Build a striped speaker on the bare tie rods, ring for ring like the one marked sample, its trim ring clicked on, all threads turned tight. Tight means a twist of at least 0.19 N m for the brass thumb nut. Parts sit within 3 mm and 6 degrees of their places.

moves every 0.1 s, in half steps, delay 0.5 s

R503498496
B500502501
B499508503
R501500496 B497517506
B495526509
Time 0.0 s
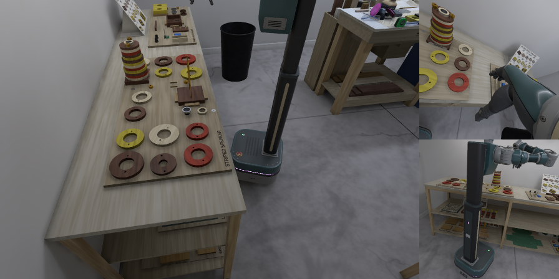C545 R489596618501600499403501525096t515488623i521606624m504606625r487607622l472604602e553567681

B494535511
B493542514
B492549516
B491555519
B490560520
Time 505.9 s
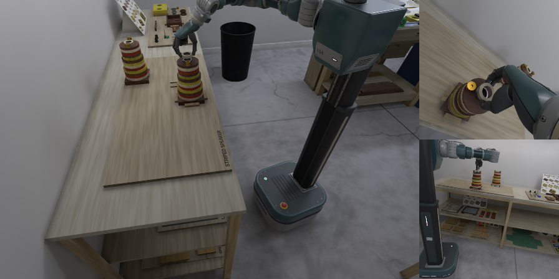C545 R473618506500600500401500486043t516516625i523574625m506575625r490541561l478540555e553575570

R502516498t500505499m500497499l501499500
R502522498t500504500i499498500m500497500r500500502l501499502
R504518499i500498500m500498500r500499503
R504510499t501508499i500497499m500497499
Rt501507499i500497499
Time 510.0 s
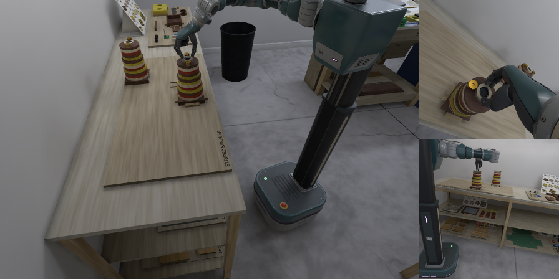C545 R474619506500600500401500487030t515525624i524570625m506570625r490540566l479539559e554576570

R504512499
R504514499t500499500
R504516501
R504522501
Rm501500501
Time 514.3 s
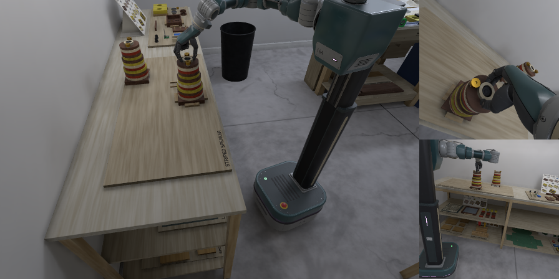C545 R474623506501600500401501487041t515519624i524575625m506575625r491540561l479540555e554577570

Rt500504500i500498500m500498500l501500500
Rt500501500i500500501m500499500r501499501l500499501
Rt500499500i500501500m500501500
Rt500498500i500502500m500502500
Rt500498500i500502500m500502500
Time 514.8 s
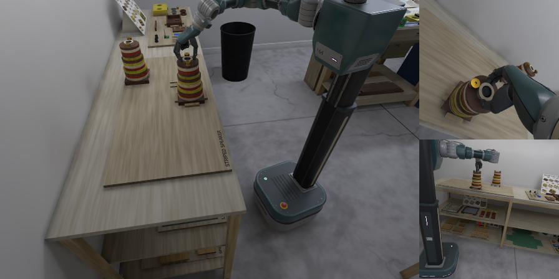C545 R474622506500600500401500486043t515518624i524575625m506576625r490540558l479541552e554577570

Rt500497500i500503500m500503500
Rt500494500i500506500m500505500r500500502l500500502
Rl500500503
Rm500503500r499501504l500500503
Rr499501504l500500503
hold
Rr500500502
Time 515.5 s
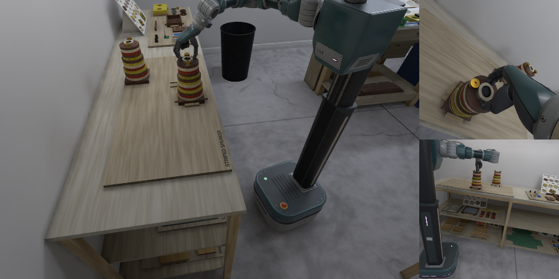C545 R474622506500600500401500487048t515515625i524578626m506579625r491540559l478540553e554576570

R502492498r500500502l501500502
R504480499
R504472501500498502500t500506500i500495500m500494500l501499502
R504470503t500511500i500489500m500489500r500500501
R501476508502498500500t500512500i500488500m500489500
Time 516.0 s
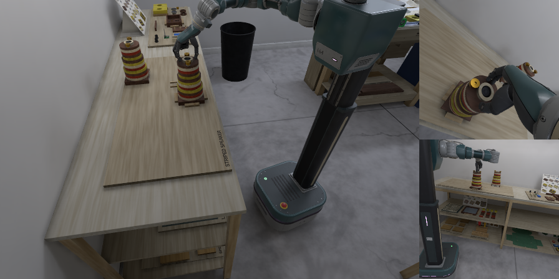C545 R474622506500600500401500487058t515510625i524583626m507583625r490540564l478540557e554576570

R499486518t500505499i500498499m500498499
R498496526500498500500t501517496i499492498m500492497r500500498l500500498
R500498530t500502500i500498500m500498500r499500500l500500499
R500498528500498500500t500508498i499493499m500494499r500500499
R498498528500498500500t499494502i500501501m500502502r500500501l500500501
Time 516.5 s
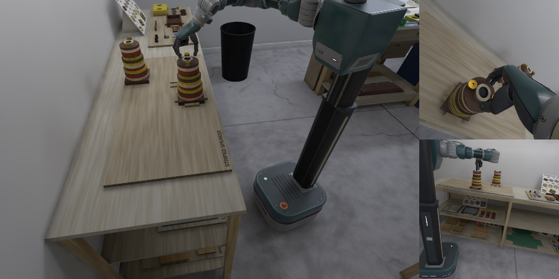C545 R474618506500600500401500486049t515515625i524579626m507578625r490540566l479539560e554576571

R499500520500498500500
hold
R504498503
hold
R502498498
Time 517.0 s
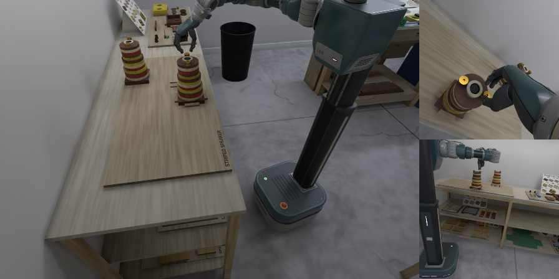C545 R473616513500600500401500484027t516527623i523569625m507569624r490540565l479539559e558575573

R502504498
R502516498
R504524499
R504526499
R504520499
hold
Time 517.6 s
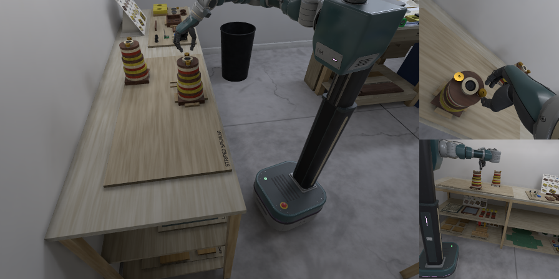C545 R473616516500600500401500483032t515523625i523570625m507571625r490540566l479539560e559575574

hold
hold
Rt500506500i500495500m500494500
R502500498
Rt500506500i500495500m500494500
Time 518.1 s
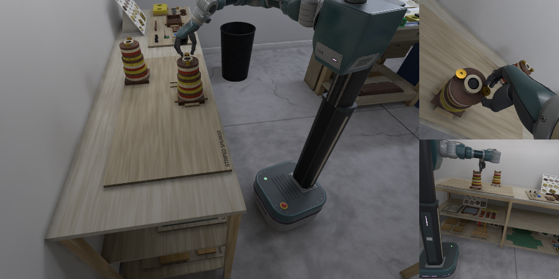C545 R473622516500600500401500483032t515523625i523570625m507571626r490540566l479539560e559576574

Rt500505500i500495500m500494500
Rt500501500i500499500m500499500
Rt501511496i500495498m499495497r500500499l500500499
Rt503525491i499489496m499490495r500500497l501500497
Rt504533486i498485494m499486493
Rt504534484i497484494m500485493r500500497
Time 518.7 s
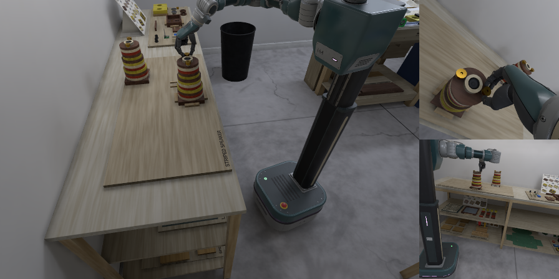C545 R473622516500600500401500483022t515528625i523566626m507565626r490540566l479539560e559576574

Rt504534484i497483494r500500497l501500497
Rt504535483i497482493m499484492
Rt504534484i498482494m498484493r500500497
Rt503532486i498483494m499485494r500500497l500500498
Rt503529488i498485495m500487495l500500498
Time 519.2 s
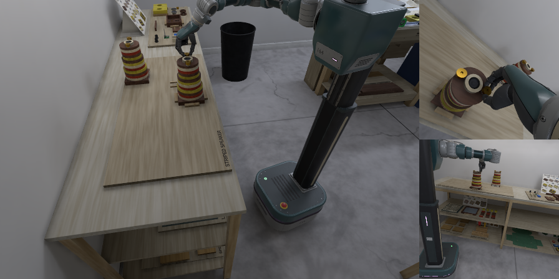C545 R473622516500600500401500483016t515532624i524563625m506562624r490540563l479539557e559576574

R502498498t503526489i497487495m501489495r500501497l500501498
Rt502523492i497489497m500490496
Rt502520493i498490497m500491496l500501499
Rt502519494i498491497m500492497r499501499l500501499
Rt502518494m500493497
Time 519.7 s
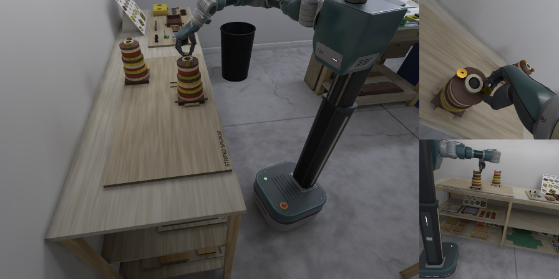C545 R473622516500600500401500483015t515532624i525562625m505561625r490540559l479539554e559576574

Rt502517494i498492497r499501499l500501499
Rt502520493i499491497r500502499
R505500497t502523492i499489496m500491496
Rt503526490i498487496m500489495
Rt503527489m499488494
Rm499488495
Ri498486495
hold
R502500498500510500500t503525490
R503500496500522500500
R503500496500532500500t503524491i498488496m500489495
R503500496500540500500
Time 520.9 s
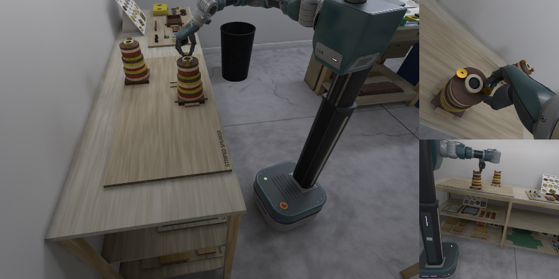C545 R473622516500600500401500483016t515532624i523563625m506562625r490543556l478541551e559576574

R503500496500546500500t506523492m500489495
R503500496500546500500t507522492i498490496
R503500496500546500500t509522493
R504500499500546500500t511521493i498491497
R505500497500538500500t513522493m499487495e474488482
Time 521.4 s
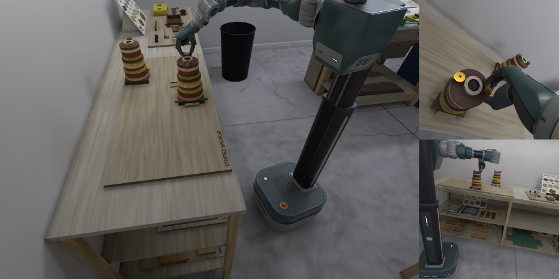C545 R473622515500600500400500500016t512532624i524562625m506563625r490543556l478541551e558576573

R503500496502528500500
R503500496502516500500t515521492i497489496
hold
Rt517520493m500489495
hold
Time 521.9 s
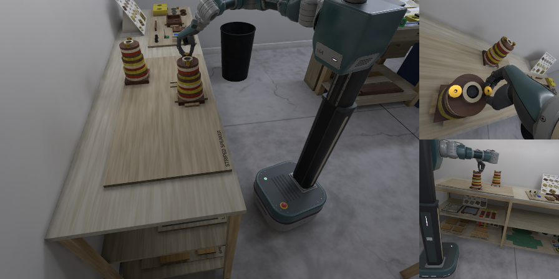C545 R473622515500600500408500540015t508533623i524562625m506563625r490543556l478541551e551578568

Rt513516495i498491497m500491496
Rt505506499i499497499m499497499
R503498494t500499500i500501500m499500500
Rt500499500i500501500m499501500
Rt501498500i500502500m500502500
Rt501498500i500502500m500502500
Rt503495500i500505500m500504500r500499501l500499501
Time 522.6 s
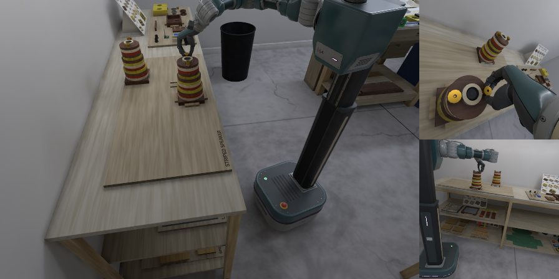C545 R473623515500600501413499548015t508533623i524562625m507562625r490543556l478541551e549576566

Rt505494501i500505500m500504500r500499502l501498503
Rt506495501i500503500r500498506l500498505
Rt505498501m501501500r500499504
Rr500497504l500500502
Rt502500501r500498503l500501503
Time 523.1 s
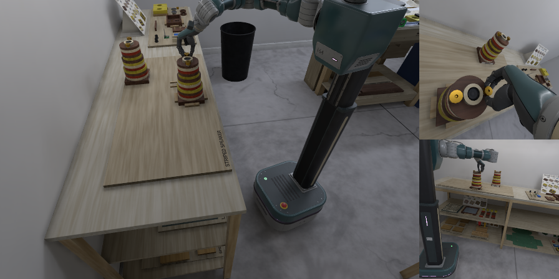C545 R473623515500600501413500549021t507530623i524565625m506566625r490543556l478541551e548576566

Rr500499503
Rt501500500i500500501
R502494498r500501502l501500501
R502480498500496500500
R504464499500492500500l501499501
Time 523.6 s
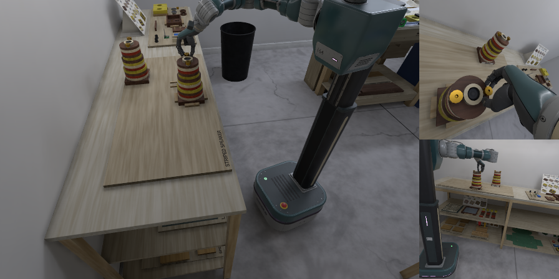C545 R473623515500600500413500549030t514525624i524569625m507570625r490540562l478539556e548576566

R504452499500488500500r500500501
R504446501500486500500
R503436507500482500500l500500501
R505432519500480500500t500497500i500503500m500502500
R507440546500476500500t500492500i500508500m500508500
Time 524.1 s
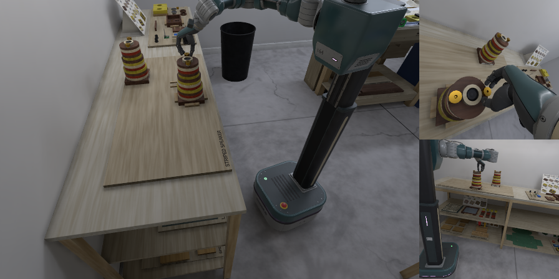C545 R473620515500600500412500547030t515525624i524569626m507569625r490540565l479540558e549576566

R512456572500472500500t500487500i500513500m500513500
R513472591500472500500t500483500i500517500m500517500
R512484595500474500500
R510492582500478500500
R509494562500482500500
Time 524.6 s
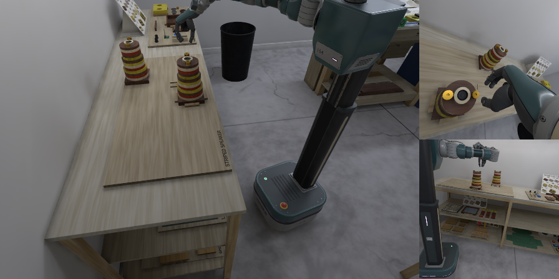C545 R473605518500600500406500533032t515523624i524570626m507570625r490540566l479539560e551573568

R508496531500490500500
R505498509
R502498498
hold
hold
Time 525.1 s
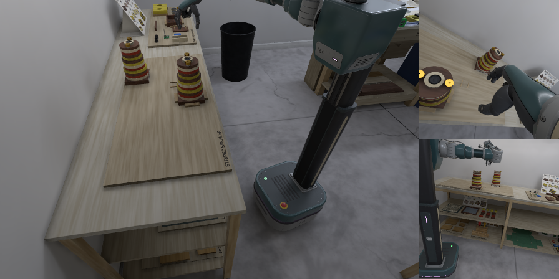C545 R476599540500600500401500510068t515505624i524588626m507588625r490540566l479539560e567573578

hold
hold
hold
hold
hold
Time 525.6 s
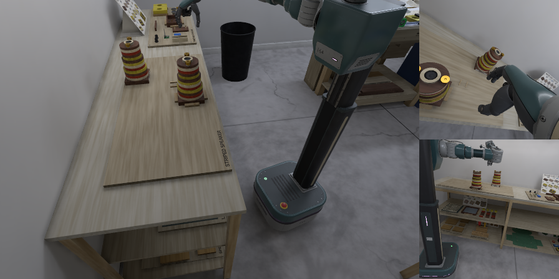C545 R476599543500600500400500508069t515505624i524589626m507589625r490540566l479539560e570573579

hold
hold
hold
hold
hold
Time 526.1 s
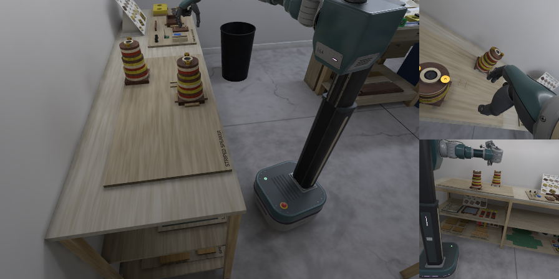C545 R476599543500600500400500508069t515505624i524589626m507589625r490540566l479539560e570573579

done
